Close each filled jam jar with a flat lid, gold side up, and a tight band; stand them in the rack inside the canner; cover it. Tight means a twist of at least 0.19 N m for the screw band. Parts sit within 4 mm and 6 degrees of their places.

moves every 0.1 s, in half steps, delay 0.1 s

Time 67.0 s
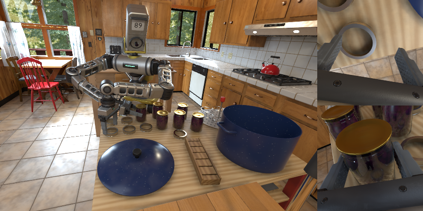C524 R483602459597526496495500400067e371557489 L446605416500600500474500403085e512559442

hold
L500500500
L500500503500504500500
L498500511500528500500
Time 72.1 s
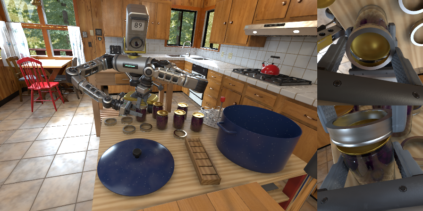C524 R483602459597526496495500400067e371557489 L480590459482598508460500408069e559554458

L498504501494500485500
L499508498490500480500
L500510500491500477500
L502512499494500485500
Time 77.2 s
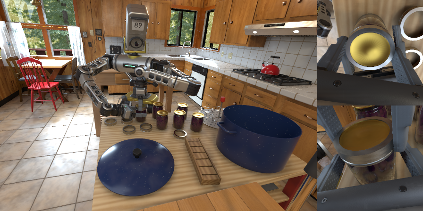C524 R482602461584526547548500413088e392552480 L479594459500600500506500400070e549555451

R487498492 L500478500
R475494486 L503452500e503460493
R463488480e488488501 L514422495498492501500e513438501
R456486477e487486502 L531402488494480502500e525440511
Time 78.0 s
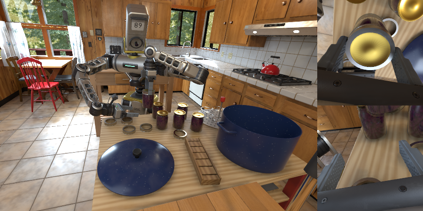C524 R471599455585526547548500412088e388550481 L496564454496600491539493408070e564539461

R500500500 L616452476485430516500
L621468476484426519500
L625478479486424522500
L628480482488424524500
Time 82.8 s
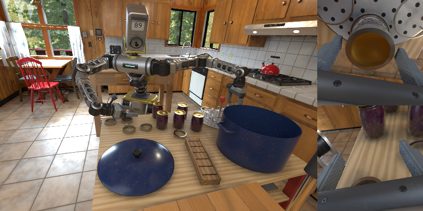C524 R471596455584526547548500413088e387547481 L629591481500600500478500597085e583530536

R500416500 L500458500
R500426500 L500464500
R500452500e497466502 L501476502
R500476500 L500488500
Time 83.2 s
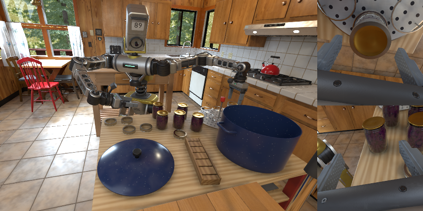C524 R471581455585526547548500412088e384537482 L629583481500600500478500597085e582527536

L500496500
hold
hold
B500500504
B500500515
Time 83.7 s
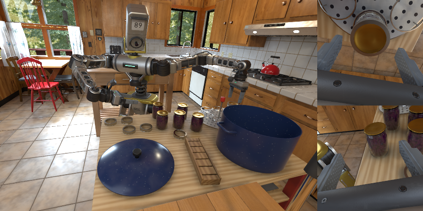C524 R471579455584526547549500413088e384537482 L629582481500600501478500597085e582527536

B500500530
R503500500 L502500503 B500500545
B500500557
L502500503500498500500 B500500565
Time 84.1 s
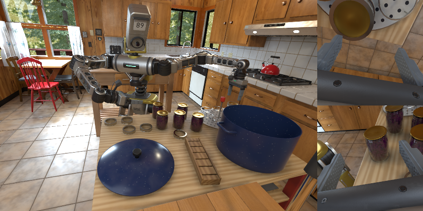C524 R480579456579526555557500418088e393537472 L635582499500600501467499595085e582527551

B500500568
B500500568
B500500565
R500500500 B500500557
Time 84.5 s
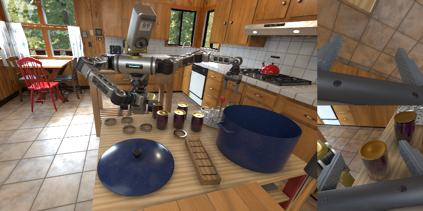C524 R499579461566526571573500432088e410537459 L641582535500600501448499585085e578527575

B500500546
L499500498 B500500532
B500500517
R499500498 L499500496
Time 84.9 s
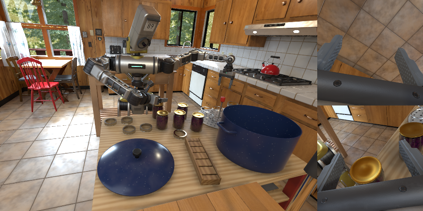C524 R509579466557526578581500441088e419537454 L641582557500600500438500578085e575527587

hold
R499500498 L500500497500502500500
hold
hold
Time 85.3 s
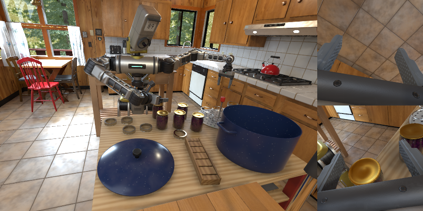C524 R509579466557526578581500442088e419537454 L640582557500600501438500579085e575527587

R488508504491522509500 L484500482500498500500
R474514509486546518500 L466498463
R464514511488562514500 L451496449500496500500
R461516511491570509500e384468520 L444498439500494500500
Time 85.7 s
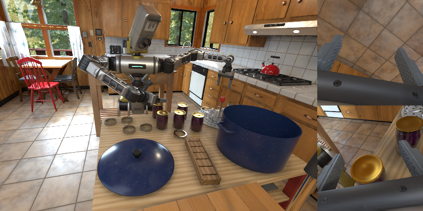C524 R506581468570535562566501425088e402529455 L636582552500600501437500578085e573526588

R461522511494572505500 L442500433500494500500
R465532510498560497500 L445498438500494500500
R471544508500546490500 L449498443
R475550506502540489500 L452498444498496501500
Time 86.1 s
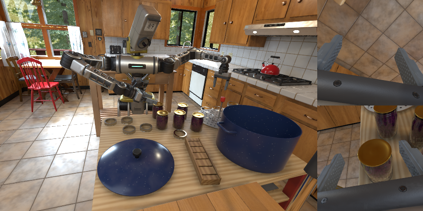C524 R497588470592536518519499402088e381540459 L622582537501600501434500575085e572523588

R477548506502536486500 L443498435498494501500e509502491
R479544505504532485500 L426498418498494501500
R484534502502522489500 L412498408500492500500
R493518500501510494500 L407498409500492500500
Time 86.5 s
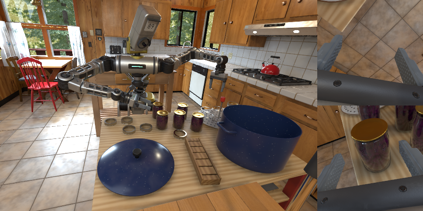C524 R493597471596527498498500400088e369567470 L609581522500600500431500572085e575522584

L405500413498492501500
R500500500 L400500417498492501500e540512449
L396498417498492501500e546520437
L397498419498492501500e550528419
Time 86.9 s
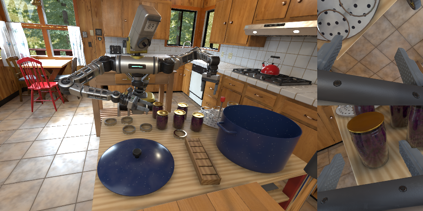C524 R492598471597526495495500400088e369569471 L587581503501600500426500568085e584524573

L397500419501490502500
L397498419501490502500
L398498421498492501500
L399500422498492501500
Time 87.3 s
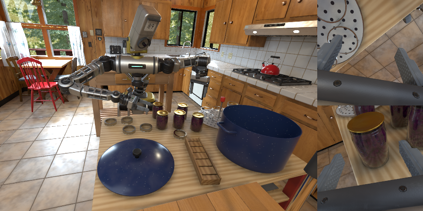C524 R492598471596526495495500400088e369569471 L565580486500600501422500563085e595538546

L399500422498492501500e495592333
L397498419498492501500e469556335
L394498419500492500500e457518348
L390500424500492500500e447488365
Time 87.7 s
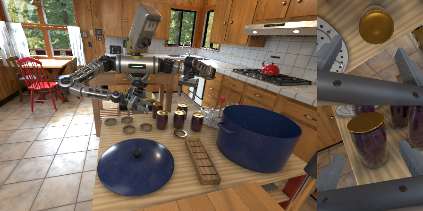C524 R492598471597526495495500400088e369569471 L543580468500600500419500558085e590551511

R500500500 L390498429498492501500e440464383
L386500434498492501500e435450396
Re500500500 L384502438500492503500e428442407
L384500438500492503500e415456413
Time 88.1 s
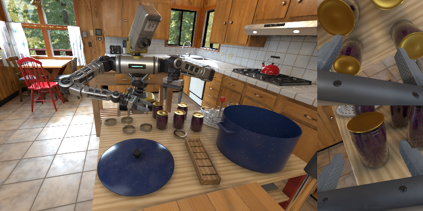C524 R492598471597526495495500400088e369569471 L518580453501600500415501553085e575541487

L384504438498492501500
L382514440498492501500
L386530444500492503500
L394552449500492503500
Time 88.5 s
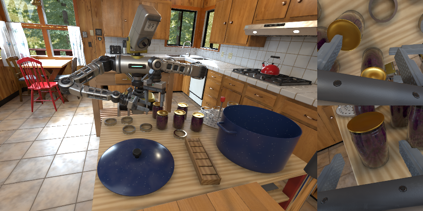C524 R492598471597526495495500400088e369569471 L493582440501600500412501547085e553539471

L400572454500494503500
L406584459500494503500
L423584469
L450570479497496502500
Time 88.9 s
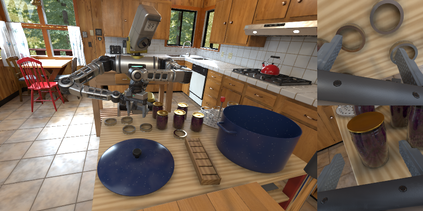C524 R492598471597526495495500400088e369569471 L472597431501600501410501543085e533546465

L475548489
L491524494500500503500
hold
hold
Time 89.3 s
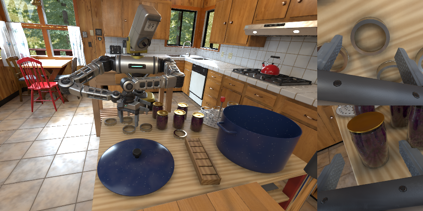C524 R492598471597526495495500400088e369569471 L467605429500600500409500542085e529550464

hold
R514504499 L501510502
R530508498 L501522502
R549512496 L502532499
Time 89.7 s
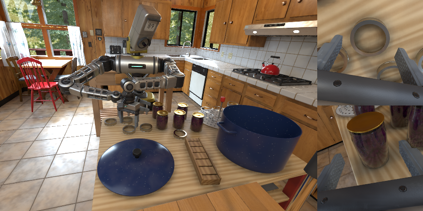C524 R494598471597526496495500400088e372570470 L467607429500600500409500542085e530551464

R556514496 L500538497
R550514498 L500532500
R538510497 L498520501
R524506500 L500512500
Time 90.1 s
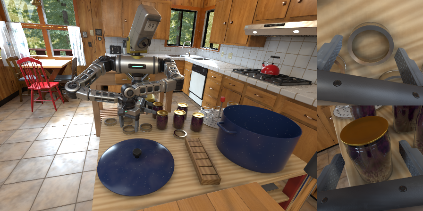C524 R506602470597526496495500400088e382575466 L467614429500600500409500542085e529554465

R514504499 L500510500
R507502500
L500502500
R500500500
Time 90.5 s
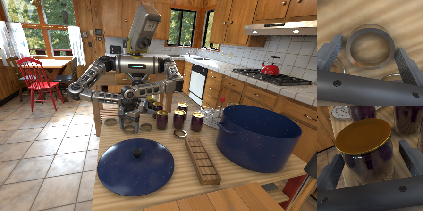C524 R508602470597526496495500400088e385576466 L467615429500600500409500542085e529555465

R500500500500500500466 L500500500500500500473
hold
hold
hold
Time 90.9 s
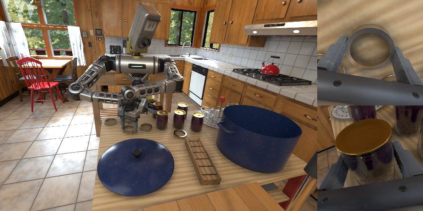C524 R508602470597526495495500400067e385576466 L467615429500600500409500542070e529555465

hold
hold
L503480500500498500500
L508458501500494500500
L525434504501480502500
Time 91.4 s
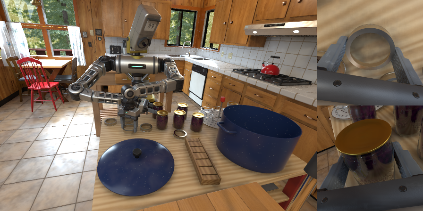C524 R508602470597526496495500400067e385576466 L468609429500600500408500539070e530553465

L546420506501464504500
L567418508502450506500
L579422514505440506500
L582426522506430508500
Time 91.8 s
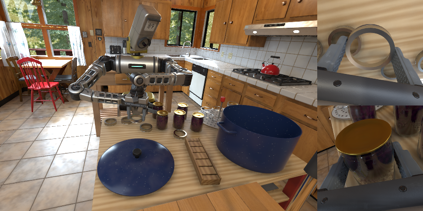C524 R508602470597526496495500400067e384576466 L481593431496600500400496506070e545545468

L582434535506422508500
L579458554509412509500
R500500500 L576480574513404508500
L569492588516400508500
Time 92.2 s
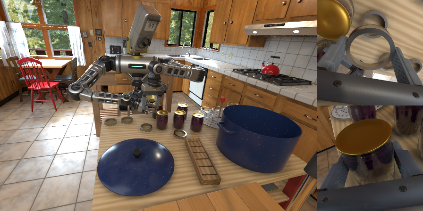C524 R508602470597526496495500400067e384576466 L500583444488599500424491436070e565543478

L559496595517400510500e588500577
L543502604517404510500e573496580
L529504605519414509500
L516514580515440507500
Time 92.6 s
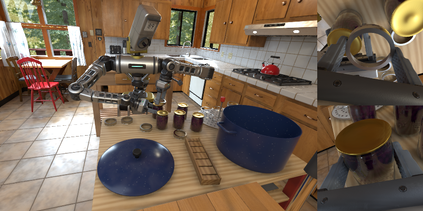C524 R508602470597526496495500400067e384576466 L509583464481598500475496403070e582543495

L508522549510464503500
L502518523506484501500
hold
hold
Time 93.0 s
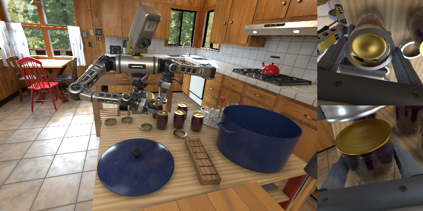C524 R508602470597526495495500400067e384576466 L509586470479598501492500400070e585544500

hold
L490512500
L483522500
L483520500
L486512501
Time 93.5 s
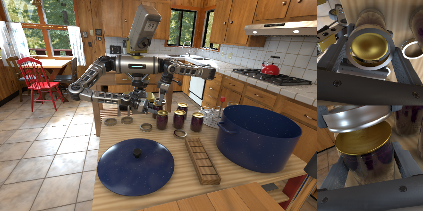C524 R508602470597526495495500400067e384576466 L507589470480598502491500400070e584545498

L488506501499500498500
L490502503499500496500
L494502502500500490500
L497506500498500484500
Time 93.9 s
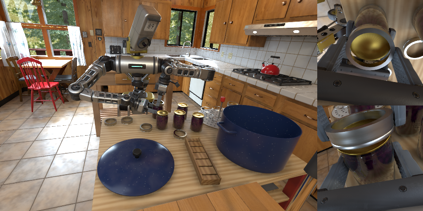C524 R508602470597526495495500400067e384576466 L505590471484599501491500400070e581545494

L499508498498500480500
L500510500498500477500
L502512499500500483500
L502512499499508491500
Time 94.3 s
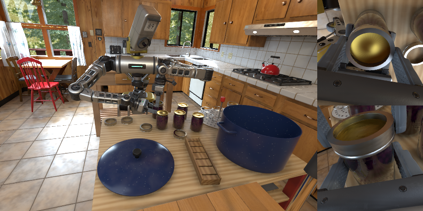C524 R508602470597526495495500400067e384576466 L505592470498600500491500400070e575544487

L502508499499546498500
L502508499500586500500
L502508499499606498500e500502500
L502508499499610498500e496498498
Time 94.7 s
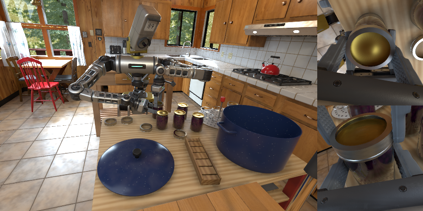C524 R508602470597526495495500400067e384576466 L505593471499600500451500413069e575544487

L500508497500610500500e500498500
L500506497500612500500e500506500
L500506497500612500500
L499506498500610500500
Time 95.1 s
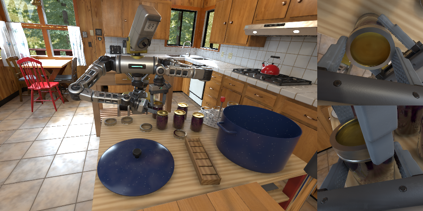C524 R508602470597526495495500400067e384576466 L505593471500600500402500478069e575545487

R500500500500498500500 L499506498500610500500
R500500500500496500500 L499506498498612501500e501500502
R501500502498492501500 L499506498498612501500
R501500502500486500500 L499504498498610501500
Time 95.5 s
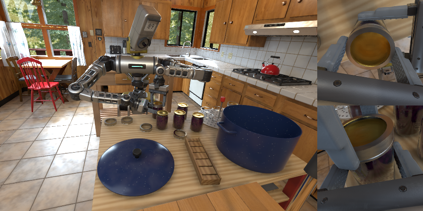C524 R508602470597526497497500400067e384574465 L505593471500600500418500557069e575545487

R501500502500482500500 L498504497500610500500
R501500502500480500500 L498504497500612500500
R501500502500478500500 L499504498498612501500
R504500502500476500500 L500504497498610501500e501498502
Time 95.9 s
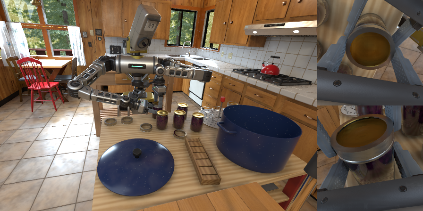C524 R508602471596526510510500401067e386567461 L505593471500600500486500599069e575546487

R504500502500474500500 L500502497500610500500
R501500502500474500500 L499502498500610500500
R501500502500476500500e529458482 L499502498500610500500
R501500502500476500500 L500502500501610502500
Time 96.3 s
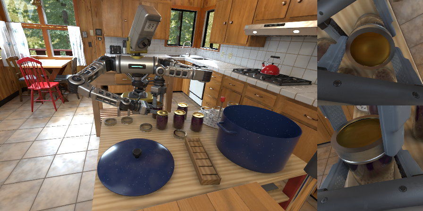C524 R508602471592526528529500404067e392559457 L505594470501600500564500577069e575546487

R501500502498476501500 L500502500501610502500
R501500502498480501500 L500502500500610500500
R500500503500484500500 L498502501500610500500e500498500
R500500503500486500500 L498502501500610500500
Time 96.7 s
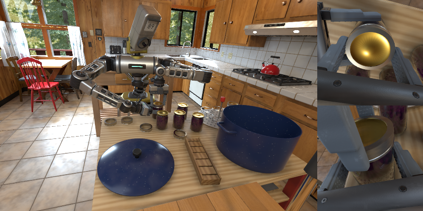C524 R508602472587526543544500410067e397554455 L505594470500600499600500505069e575546487

R498500501500490500500 L498502501500610500500
R500500500500494500500 L500502500500610500500
L500502500500610500500
L500500500500602500500
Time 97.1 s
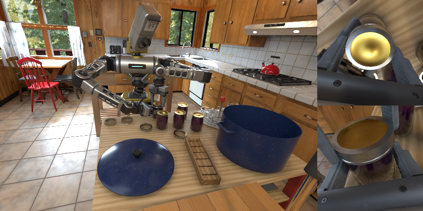C524 R508602472584526548550500413067e399553455 L505594470500600500571500430069e575547487

L500500500500564500500
L500500500500524500500
L500500500500512500500
hold
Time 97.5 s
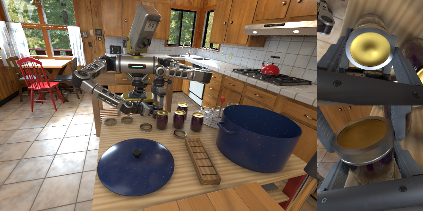C524 R508602472585526546547500412067e398554455 L505594470500600500542500409070e575548487

hold
R498500501498492501521 L500500500502510499500
hold
hold
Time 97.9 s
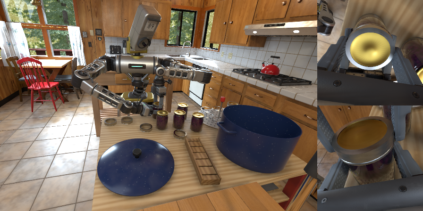C524 R508602472585526546548500412084e399553455 L505594470500600500539500408070e575547487

hold
hold
hold
R486496495 L500476503
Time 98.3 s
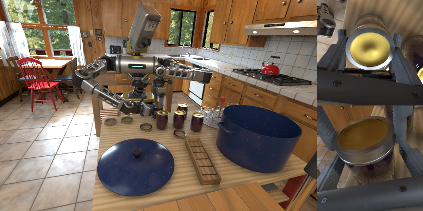C524 R508602472584526548550500413088e400553455 L505594470500600500537500407069e575547487

R473492487 L503450500500496500500e502468499
R462488478 L516424488500484500500
R458488476 L536406479500466500500
R462488478 L563404467500444500500
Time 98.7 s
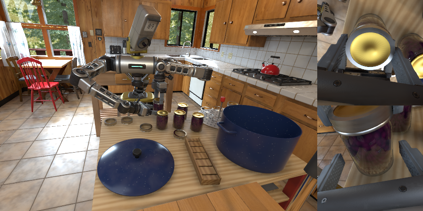C524 R502600468584526548550500413088e393550455 L508582469500600501545501411069e576540488

R471490484 L583416457499426498500
R483494490 L600434454499412498500e537470555
L612450456497402500500e540470565
R500500500 L619470460498396501500e537486565
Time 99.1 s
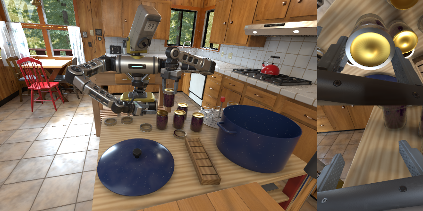C524 R496598465583526548550500414088e390548456 L527565460500600501587500451069e584533500

L625488464500392500500e529502553
L627498467500390497500e524504550
L628498472500388497500
L628498482499388498500
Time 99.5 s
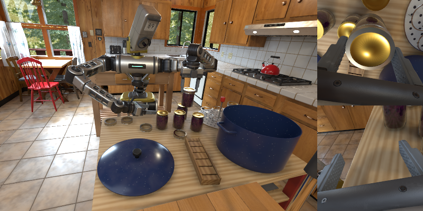C524 R496599465583526548550500414088e390549456 L554563452500600500595500531069e590534511

L630500492499388498500
L632502498499388498500
L631500504500388500500
L630500512502390499500
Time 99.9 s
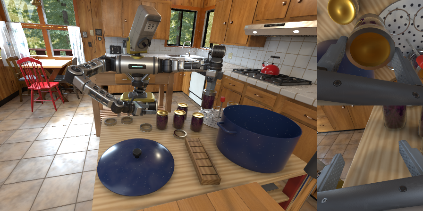C524 R496598465583526548550500414088e390549456 L583563451499600500539500592069e592536518

L628502521500392497500
L626502527500394497500
L621502531500400497500
L596500527500420497500e498494504
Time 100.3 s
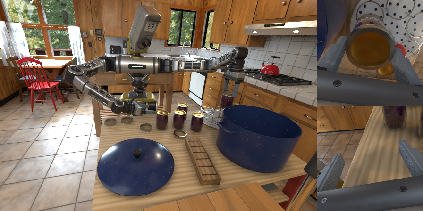C524 R496598465583526548550500414088e390549456 L614564457499600501451499587069e593536520

L565500517499446498500e499490496
L532498507499472498500e497496500
Le499498496
L499496498
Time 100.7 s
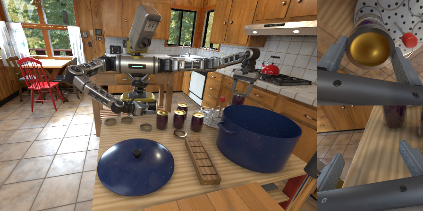C524 R496599465583526548550500414088e390549456 L623565459499600500430500572069e593535520

L499496498502500499500
hold
L500498500500498500500
L498496501
